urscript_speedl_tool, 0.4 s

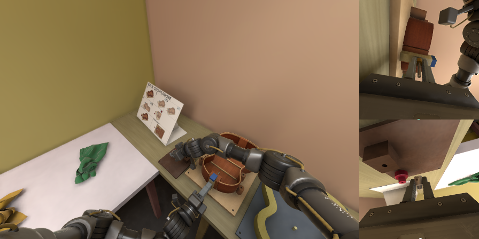R -34 634 484, -53 73 42, -67 -5 -74, 18. L 130 622 290, 69 0 73, 0 -100 0, 15. Base. Camera 1541, 0 63 78, 100 0 0

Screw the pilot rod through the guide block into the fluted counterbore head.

speedl(in_tool([0.013, -0.025, -0.106, -0.04, 0.36, 0.60]), a=5) # right
rq_move(255) # right
speedl(in_tool([0.000, -0.001, 0.000, -0.01, 0.00, -2.04]), a=5) # left
rq_move(228) # left
set_base([0.000, 0.000, 0.000])
